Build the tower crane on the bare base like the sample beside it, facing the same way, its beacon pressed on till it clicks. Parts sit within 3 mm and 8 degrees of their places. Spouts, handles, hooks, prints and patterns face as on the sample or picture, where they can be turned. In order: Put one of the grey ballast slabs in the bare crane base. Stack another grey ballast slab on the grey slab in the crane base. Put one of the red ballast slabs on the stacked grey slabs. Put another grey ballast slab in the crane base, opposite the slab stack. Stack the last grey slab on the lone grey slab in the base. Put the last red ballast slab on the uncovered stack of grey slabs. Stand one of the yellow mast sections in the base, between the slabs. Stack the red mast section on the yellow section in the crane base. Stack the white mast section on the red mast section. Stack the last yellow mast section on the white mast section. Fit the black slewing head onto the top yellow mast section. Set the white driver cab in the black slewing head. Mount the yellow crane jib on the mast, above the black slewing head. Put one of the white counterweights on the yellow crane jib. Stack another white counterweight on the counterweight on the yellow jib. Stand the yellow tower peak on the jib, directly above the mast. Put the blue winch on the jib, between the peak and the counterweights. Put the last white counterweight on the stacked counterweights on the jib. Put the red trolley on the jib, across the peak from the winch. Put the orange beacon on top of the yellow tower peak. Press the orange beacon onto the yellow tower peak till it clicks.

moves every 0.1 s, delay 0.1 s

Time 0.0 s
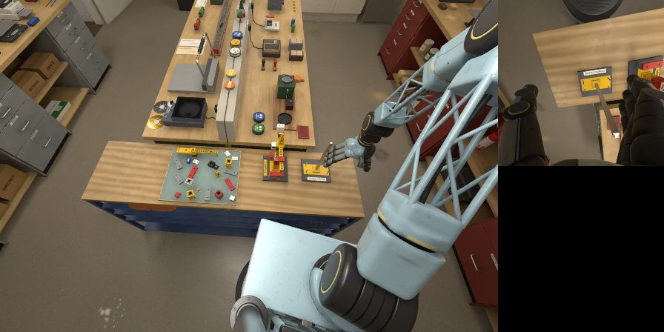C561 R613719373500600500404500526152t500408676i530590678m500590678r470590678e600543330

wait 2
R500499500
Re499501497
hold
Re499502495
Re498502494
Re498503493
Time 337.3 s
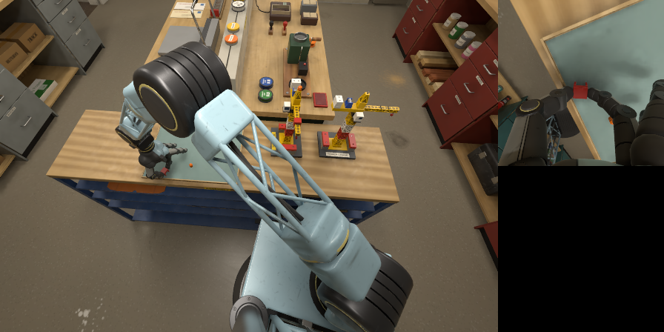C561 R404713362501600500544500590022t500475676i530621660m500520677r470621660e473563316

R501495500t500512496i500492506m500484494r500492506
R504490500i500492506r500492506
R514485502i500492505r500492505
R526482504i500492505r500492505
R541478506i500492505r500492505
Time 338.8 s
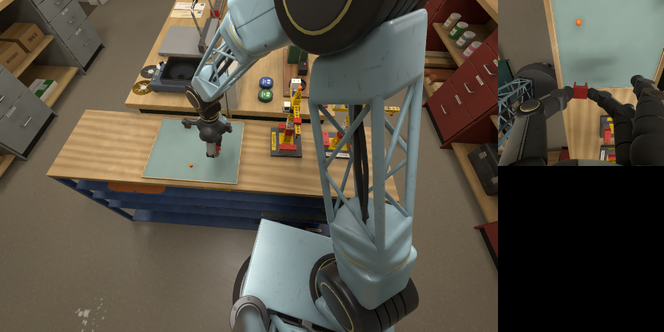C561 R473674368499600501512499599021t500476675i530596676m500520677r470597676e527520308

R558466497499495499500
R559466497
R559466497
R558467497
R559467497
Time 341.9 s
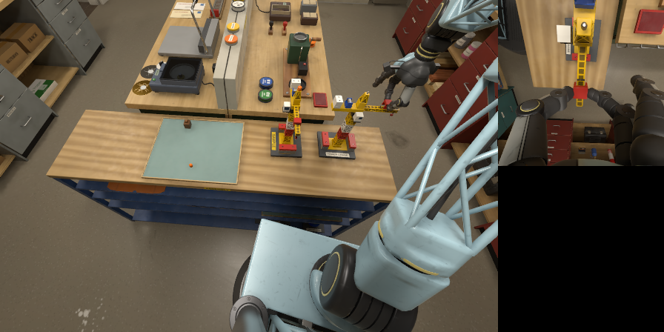C561 R631646399500600500507500600021t500476675i530596676m500520677r470597676e585520308

R498507501500499489500
R499508500500499488500
R500507500500499492500
R500505500
R500504500500500499500
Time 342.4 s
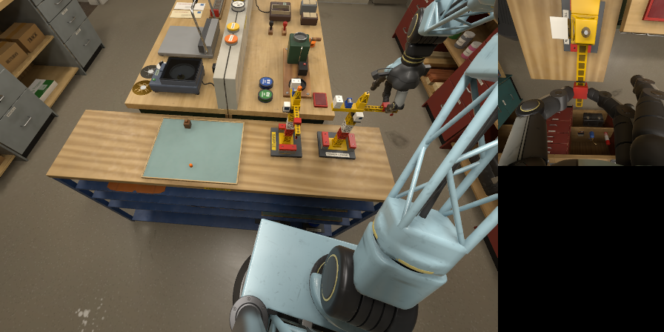C561 R631650399516599500506499600021t500476675i530596676m500520677r470597676e578520310

R499503500
R498501500500500501500
R498501500500500503500
R500501500501500506500
R502501500501500509500
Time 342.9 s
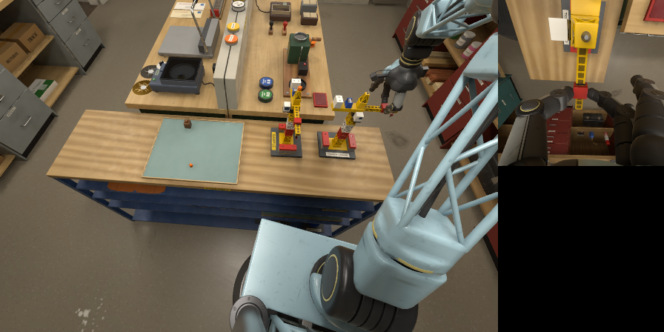C561 R630651399514599500506499600021t500476675i530596676m500520677r470597676e579520310

R503501500501500511500
R502502500500500510500
R501501499500500506500
R500500500
hold
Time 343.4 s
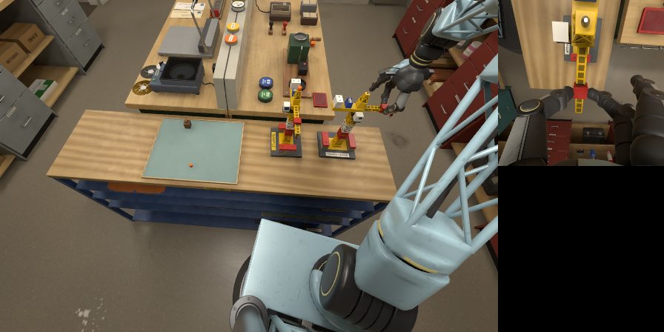C561 R630652399500600501506499600021t500476675i530596676m500520677r470597676e586522310

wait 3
Rt500506498m500492497
Rt500499500m500499500
Rm500501500
Rt500499500
Rt500499500m500501500
Rt500499500
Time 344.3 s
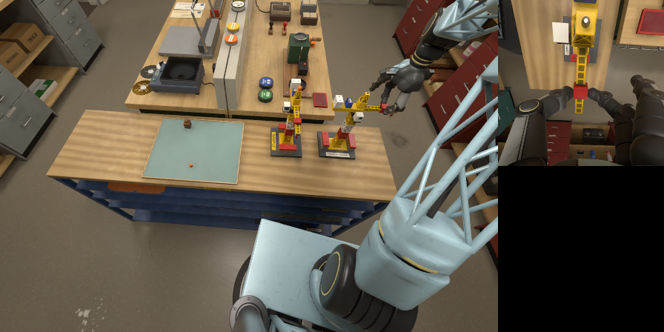C561 R630652399499600501506499600024t500474675i530596676m500522678r470597676e586522310

Rt500495500i500502499m500505500r500502499
Rt500492500i500515492m500509500r500514492
Rt500494500i500517490m500507500r500520487
Rt500497500i500516490r500520486
Ri500512491r500514490
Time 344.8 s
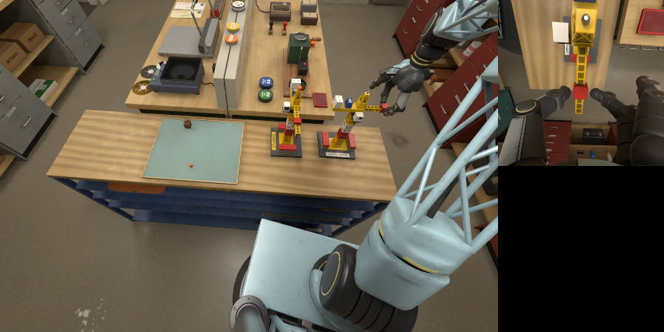C561 R630652399499600501506499600037t500468676i530607670m500529678r470608670e586522310

Rt500501500i500512490r500510493
R500496499i500510492
R500489499r500502498
R497478498
R491468497r500502498
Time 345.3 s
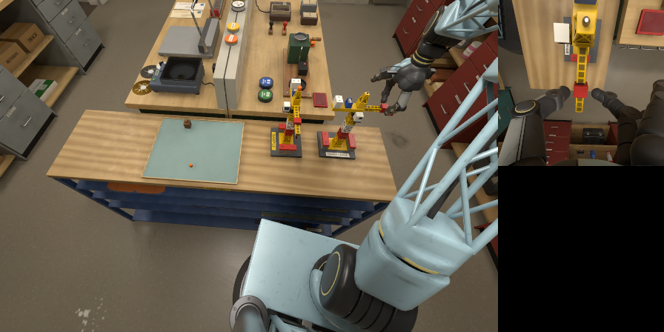C561 R630649399499600501506499600038t500468676i530624657m500530678r470623659e586521309

R478463496r500504496
R463462494
R451466492t500503500m500497500r500503497
R445473490t500504500m500495500
R441480490t500504500
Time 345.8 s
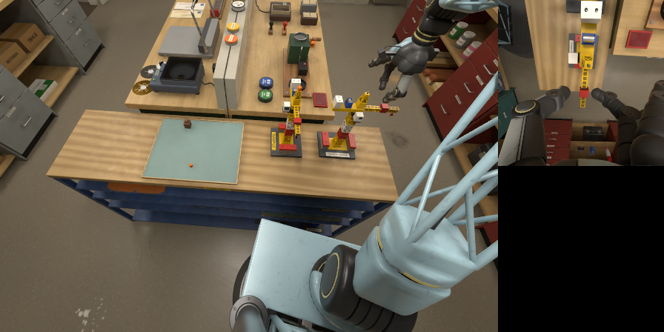C561 R612629396500600502506498600036t500469675i530624657m500528678r470621660e573511294

R439485491t500504500m500495500
R437490491t500504500
R437494490500500500500t500502500m500496499r500503497
R437499491500500499500t500500501m500499500r500504496
R437503491499499499500t500501500m500499500
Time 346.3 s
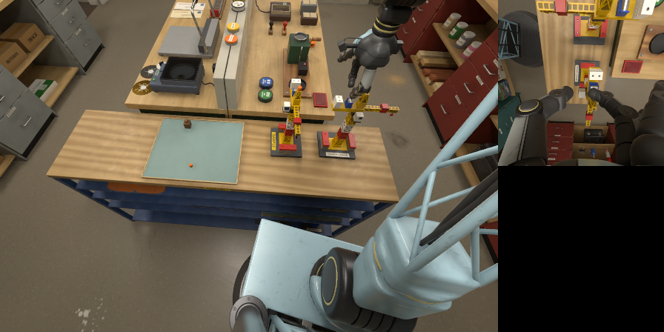C561 R578623390501600502506498600025t500474675i530624657m500522678r470620661e562506284

R437508492499499498500t500505499i500498501m500493498r500503498
R439513492500499497500t500501500i500500499m500500501r500505496
R439518493500499497500t500501500i500501499
R440523493500499497500m500504501
R442526494500499497500
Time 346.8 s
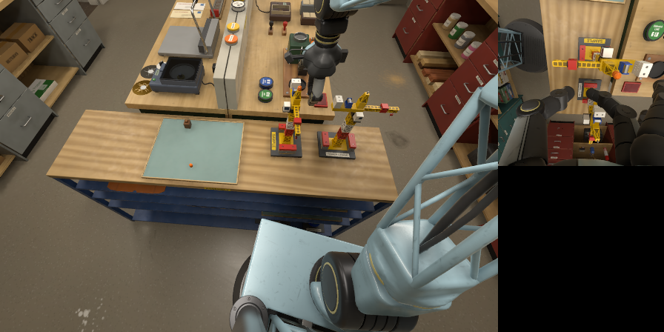C561 R547629386506600501505498600022t500476675i530624657m500521678r470624658e556506284

R443529494500499497500
R444532494500499497500
R446534495501499497500
R448535494501499497500
R448537494500499497500
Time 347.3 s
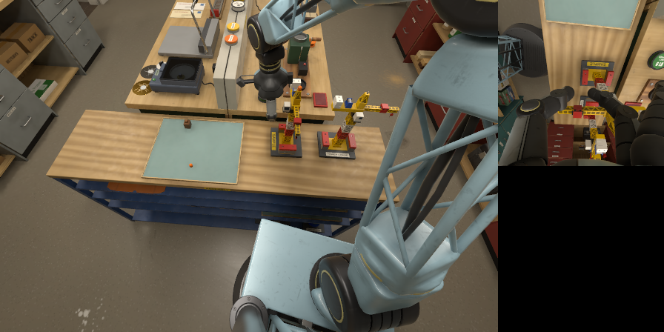C561 R513647383513599501503498600024t500476676i530625657m500523678r470623658e542512297

R449538495
R449539495
R450538494
R450538493
R449538493
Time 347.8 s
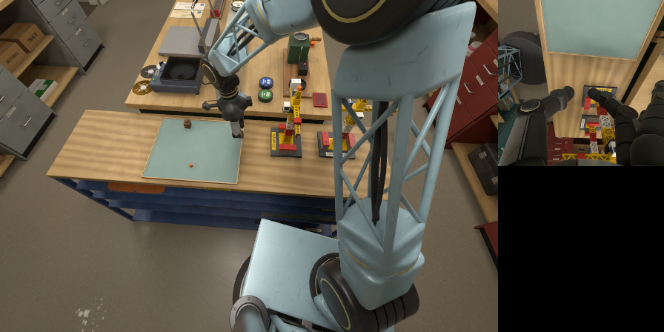C561 R485669379516599501502499600024t500476676i530625657m500523678r470623658e525524312

R449537493
R449536493501499501500
R448536492
R447535491
R447534491
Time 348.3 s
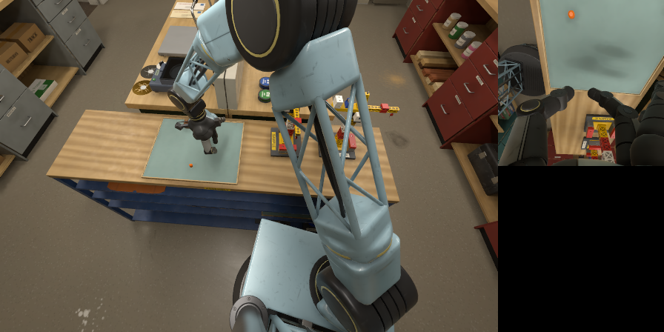C561 R457689375516599501502499600024t500476676i530625657m500523678r470623658e503539321

R450532491
R455530492
R464524494
R476516496e485517503
R488508498e494509502
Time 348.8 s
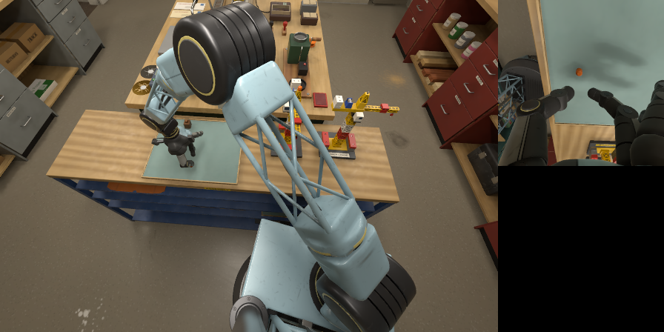C561 R433705371516599501502499600024t500476676i530625657m500523678r470623658e487554323

Re499502501
R500499500
hold
hold
hold
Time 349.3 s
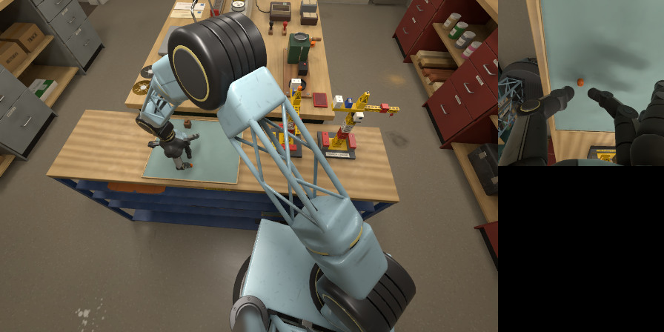C561 R431706371515599501502498600024t500476676i530625657m500523678r470623658e487555324

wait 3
R502505500
R504511499
R503516499500500499500
R501517500
R500514500
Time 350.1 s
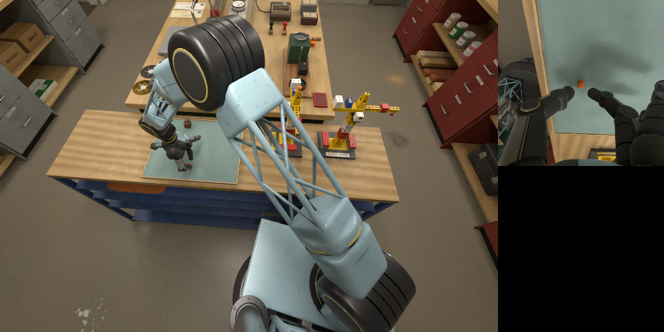C561 R432710371516599501502498600024t500476676i530625657m500523678r470623658e485557325

R500509500
R500504499
Rt500501500m500499500
Rt500504500m500496500
Rt500503501
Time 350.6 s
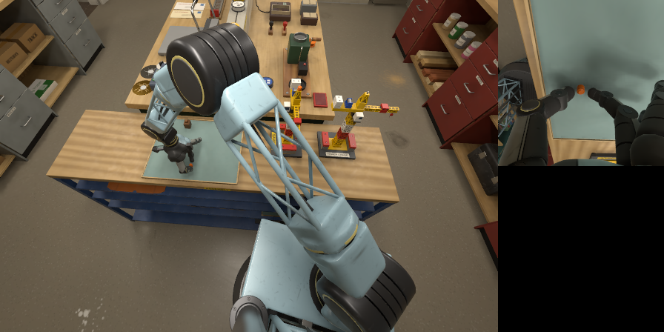C561 R431714371516599501502499600023t500476675i530625657m500522678r470623658e484560326

Rt500503501m500496500
Rt500504500m500495500
Rt500505500
Rt500505500m500495500
Rt500505500m500495500
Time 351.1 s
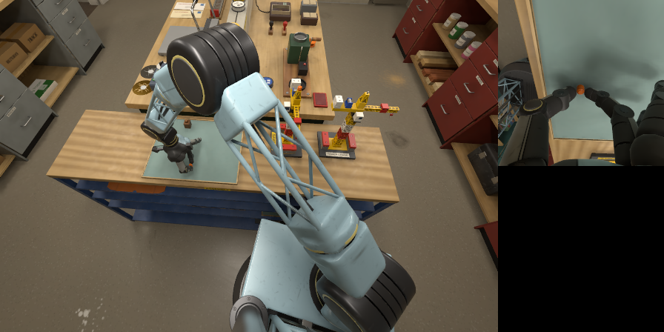C561 R431714371516599501502499600012t500480676i530625657m500516678r470623658e484560326

Rt500501500m500499500
Rt500504498i500498502m500494497r500500499
Rt500507497i500494506m500489495r500496503
Rt500509496i500493506m500486494r500492506
Ri500492506r500492506
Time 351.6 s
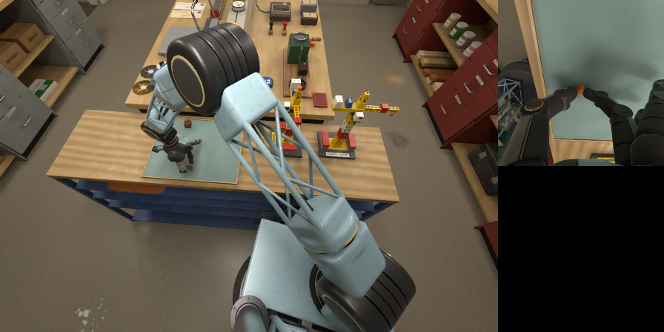C561 R431714371516599501502499600009t500481675i530622660m500514677r470618663e484560326

R501498501t500509497i500492506r500495504
R502492501i500492506r500498501
R508487501i500492505
R514484502i500492505r500499500
R515485503i500492505r500495503
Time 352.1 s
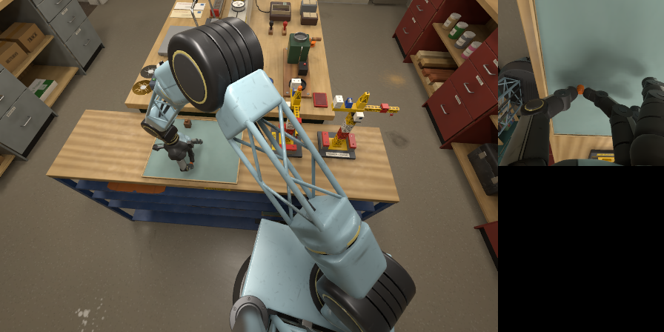C561 R434711371516599502502498600009t500482675i530609669m500514677r470609670e486557325

R513489503i500492505r500493504
R507494502i500492505r500493504
R503498500
Ri500497501r500496502
hold
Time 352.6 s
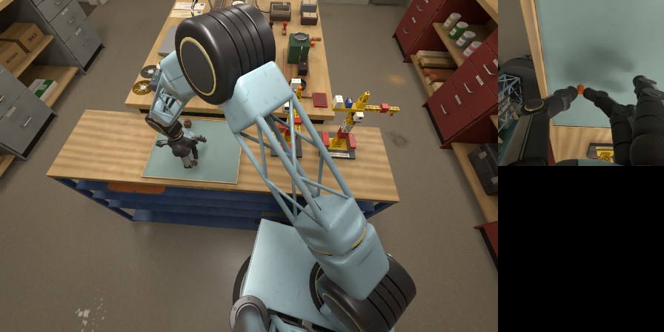C561 R438707372516599501502498600009t500482675i530599675m500514677r470601674e490553324

R501499500
R506495501i500497501r500497501
R513489503
R524479506
R535470508i500498501r500497501
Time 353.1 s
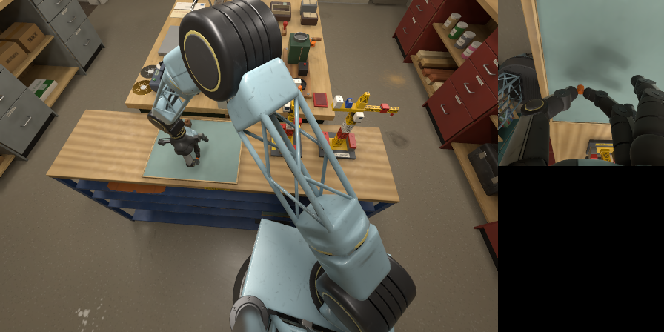C561 R444702373516599502502498600009t500482675i530596676m500514677r470597676e495548323

R543464509
R548460510e541468493
R549459510
R549459511
R548460510
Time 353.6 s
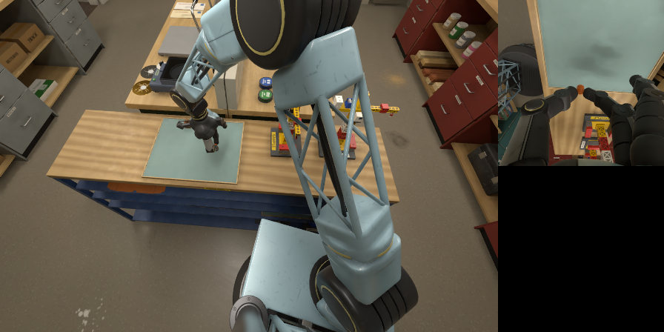C561 R469681379515599502501498600008t500482675i530594677m500514677r470594676e515531318

R549460510
R549459511
R548459510
R548459510
R548459509
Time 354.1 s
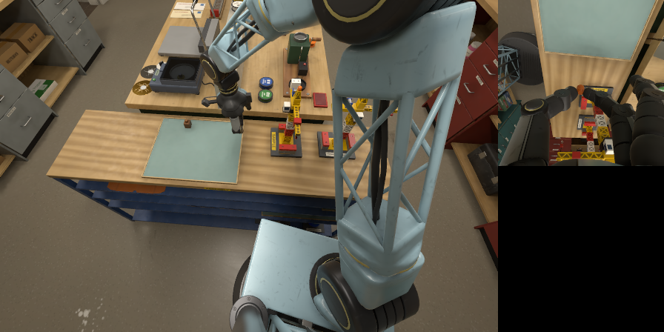C561 R496658385515599502501498600008t500482675i530594677m500514677r470594676e534518306

R548458509
R548458509499501499500
R548459508
R549461507
R552464506500501500500
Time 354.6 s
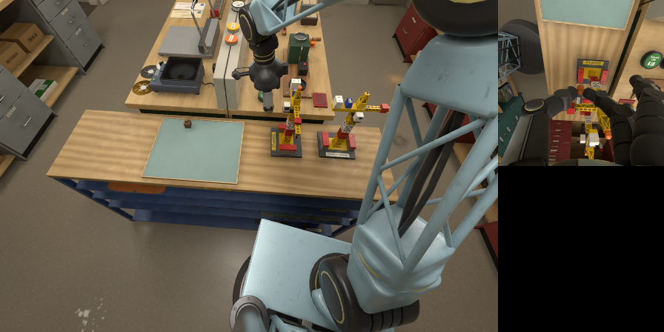C561 R519638389515599502502498600008t500482675i530594677m500514677r470594676e545511296

R555469507
R559477507500502499500
R560485507
R562492507
R563497508499501500500
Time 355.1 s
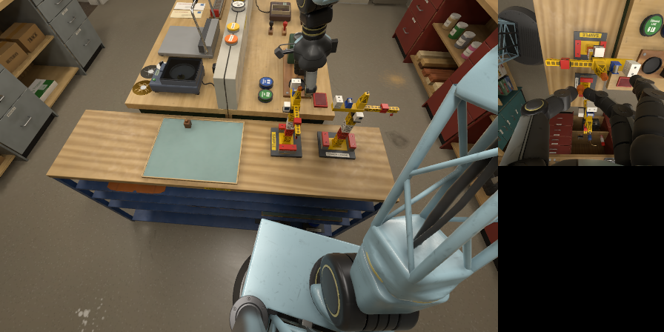C561 R551624392515599502504498600008t500482675i530594677m500514677r470594676e554507287

R564500508
R563501508500501499500
R563502508501502499500
R562504509
R558505509
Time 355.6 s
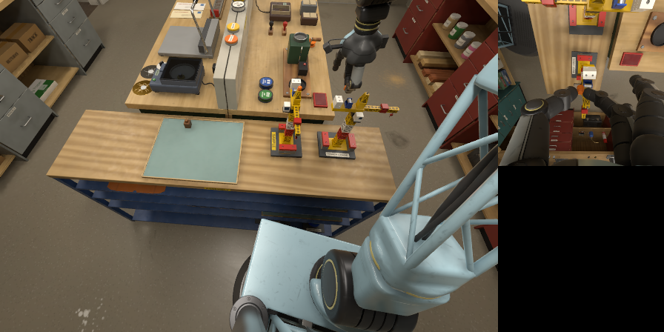C561 R589625397515599501507498600008t500482675i530594677m500514677r470594676e564509292

R551505507
R536504504
R522503503
R509502501
hold
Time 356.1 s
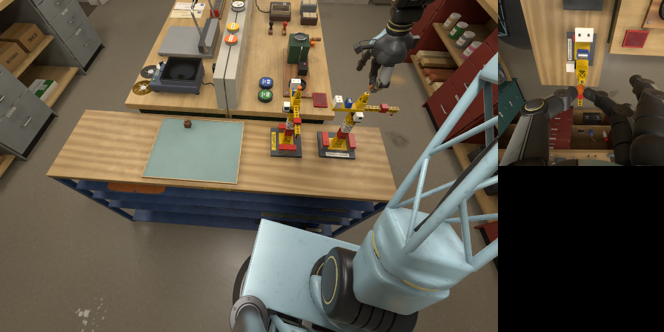C561 R607627400515599501507498600008t500482675i530594677m500514677r470594676e569511296

hold
hold
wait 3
R499500500
hold
hold
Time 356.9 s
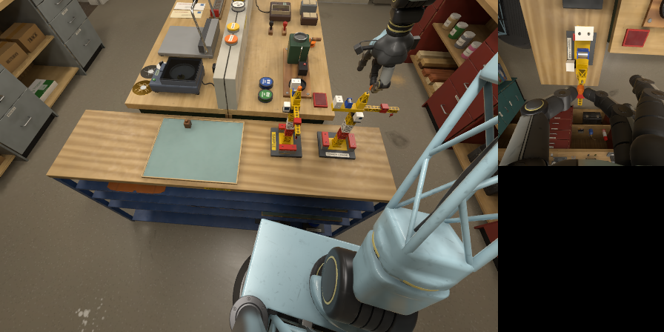C561 R607627400516599501507498600008t500482675i530594677m500514677r470594676e569511296

hold
R500506502
R500512504499500501500
R500512504
R500508501
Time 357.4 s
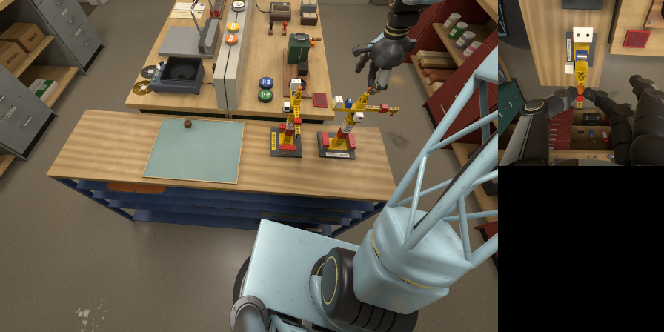C561 R606631401515599500507499600008t500482675i530594677m500514677r470594676e569513299

R499506499
R500505499
R500504500
hold
R500502500
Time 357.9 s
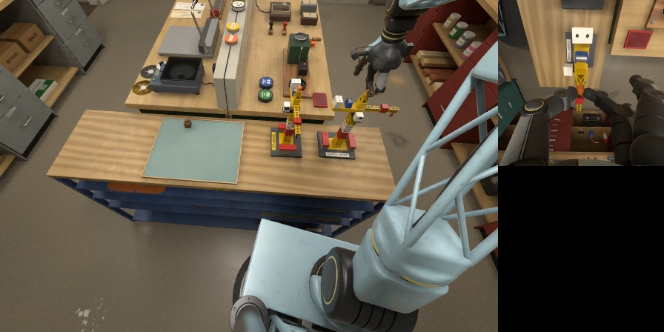C561 R606633401515599500507499600008t500482675i530594677m500514677r470594676e570513300

hold
hold
Rt500506498m500490497
Rt500502499m500497499
Rt500499500m500501500
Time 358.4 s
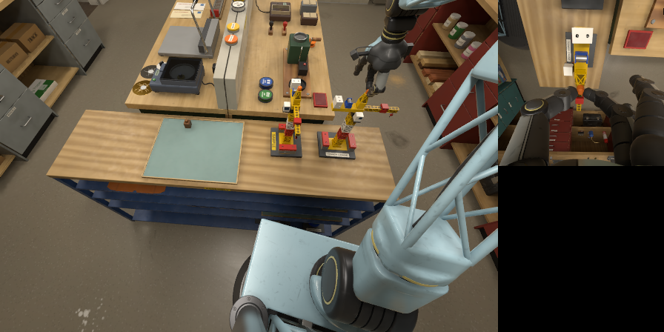C561 R606633401515599500507499600009t500482675i530594677m500514678r470594676e570513300

hold
Rt500499500m500501500
Rt500499500
Rt500497500m500503500
Rt500493500i500510495m500508500r500510495
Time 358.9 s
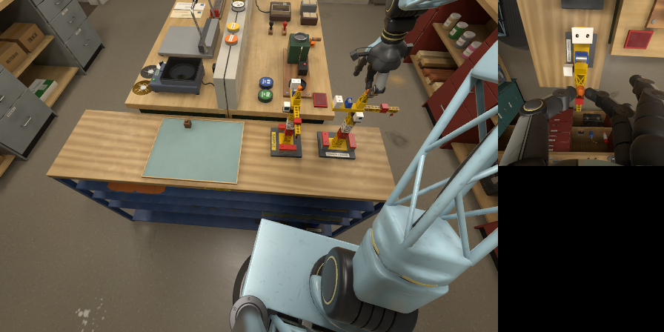C561 R606633401515599500507499600013t500480676i530594677m500516678r470594676e570513300

Rt500493500i500519490m500508500r500519489
Rt500496500i500523486r500520489
Rm500502500r500519487
Ri500511491r500513491
R500499500i500508493r500509493
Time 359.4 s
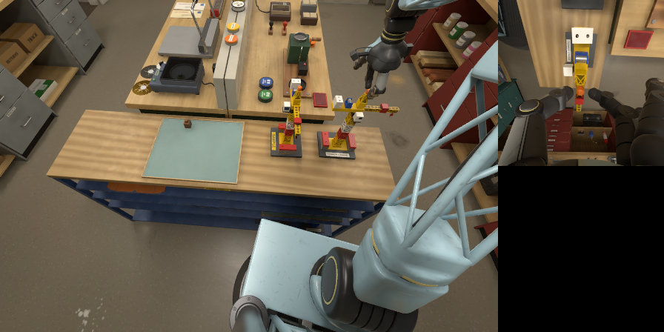C561 R606633401515599500507499600027t500474676i530618662m500524678r470619662e570513300

R501495500501500504500i500506495
R502492500501500508500r500502498
R503490499500500510500i500502498
R502491500500500510500r500502498
R501494500501500507500
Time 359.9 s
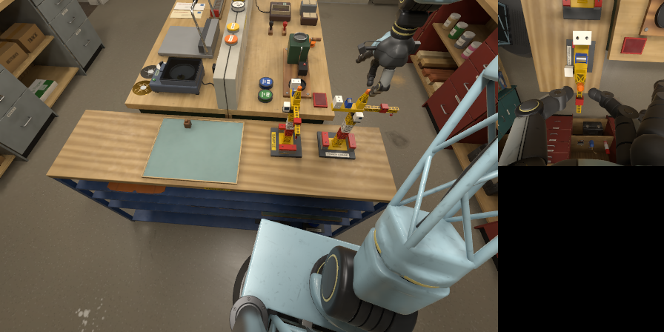C561 R607630401504600501507499600027t500474676i530624657m500524678r470622660e572513299

Rr500504496
hold
Rt500501500m500499500r500502498
Rt500504500m500496500
Rr500503497
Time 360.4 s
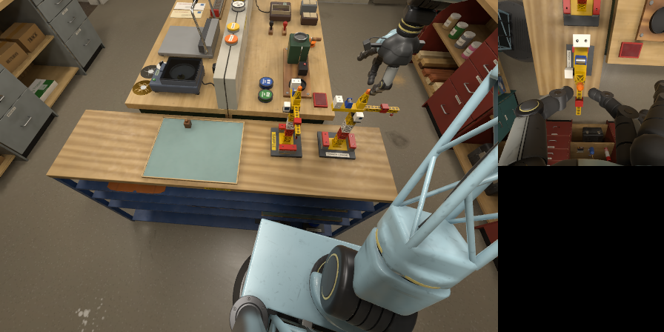C561 R607629401500600502507498600025t500475676i530624657m500523678r470622660e574513298

Rt500504500m500496500
Rt500504500m500496500
R500500500t500504500m500496500
Rt500504500m500496500
Rt500504500m500496500
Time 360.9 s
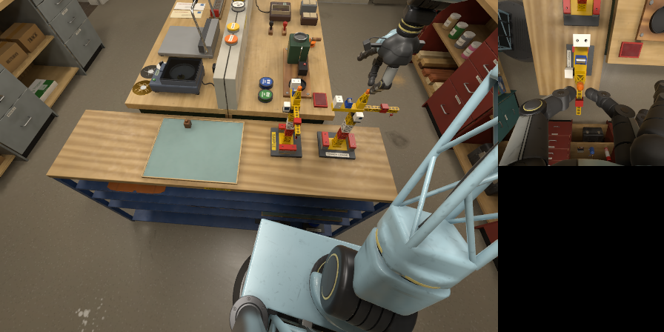C561 R607629401500600502507498600014t500480676i530624657m500517678r470621660e574513298

Rt500504500m500496500
Rt500504500m500496500
Rt500504500m500496500
Rt500504500m500496500
Rt500504500m500495500
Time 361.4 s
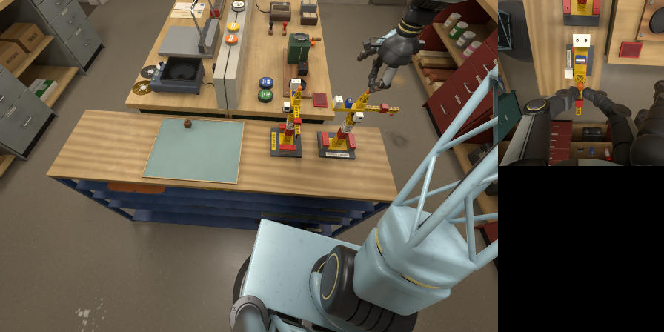C561 R607629401500600502507498600002t500486675i530624657m500511678r470621660e574513298

Rt500504500m500495500
Rt500504500
R500502500t500504498i500499501m500493497r500503497
R500504500t500508497i500494505m500487494r500497502
R500505500t500503499i500493506m500494498r500493506
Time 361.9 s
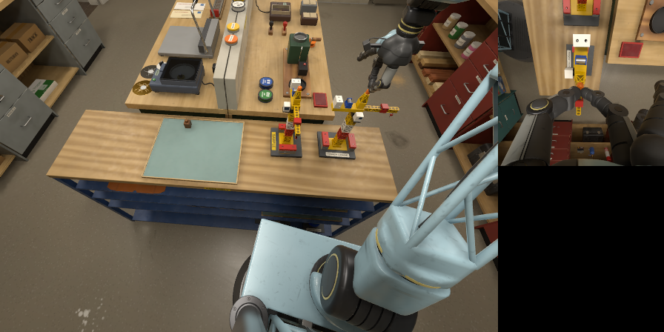C561 R607630401500600502507498600000t500489675i530623658m500508678r470619662e575513299

R500506500i500492506r500496503
R500507499t500507497i500494505m500489495r500501499
R500510499i500495504m500488494r500504497
R500513500499500500500t500507497m500487494r500501499
R500515500t500507498m500486494
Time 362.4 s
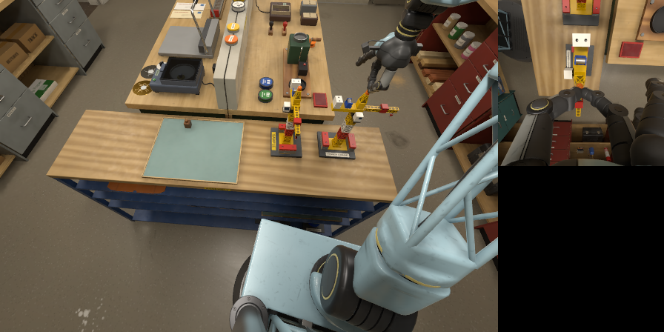C561 R607631401500600502507498600000t500491674i530614665m500508678r470617664e575514300

R500516500t500507497m500484493r500501499
R500516499t500508497m500483493r500499500
R500512499t500509497m500482492r500498501
R499507500
R499503500t500510497i500499501m500480491r500498502
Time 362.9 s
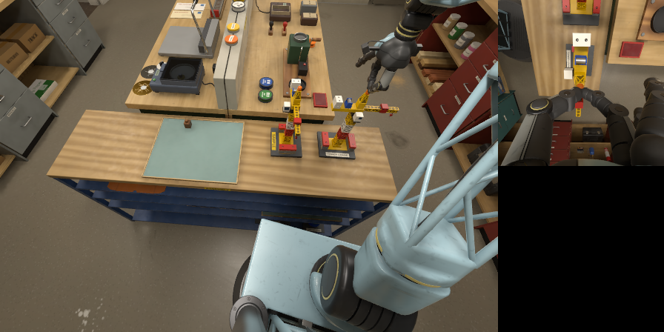C561 R607631401500600502507498600000t500491674i530613666m500508678r470614665e575514300

R500499500
R500497500t500511495i500498501m500478489r500498502
R500496500t500510495r500498501
Rt500504497i500503498m500487493r500502498
Rt500492500i500509493m500503498r500508493
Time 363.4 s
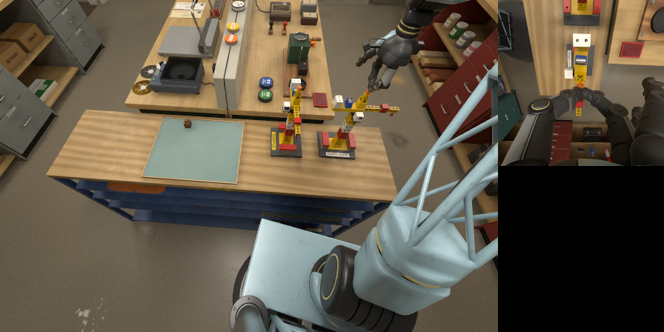C561 R607629401500600501507499600000t500492675i530611667m500508678r470612667e575513299

Rt500484501i500512491m500514500r500512490
Rt500485501i500510492m500515500r500510492
hold
Rt500494501
hold
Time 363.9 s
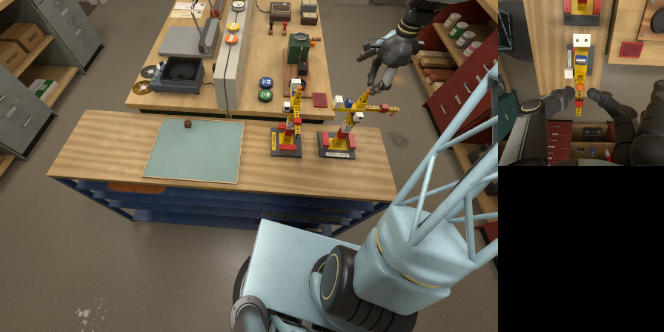C561 R607629401500600501507499600024t500476675i530624657m500523678r470624657e575513299

hold
R500506500
R500511500
R500511500
R500507500
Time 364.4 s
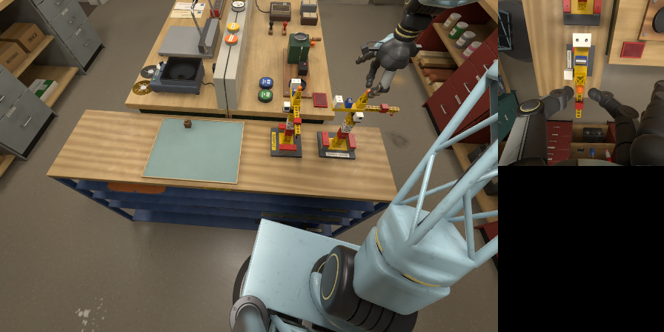C561 R607633401500600501507499600026t500475676i530624657m500523678r470624657e575514300

R500503499
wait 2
Rt500502500m500499500
Rt500505500m500496500
hold
Rt500505500m500496500
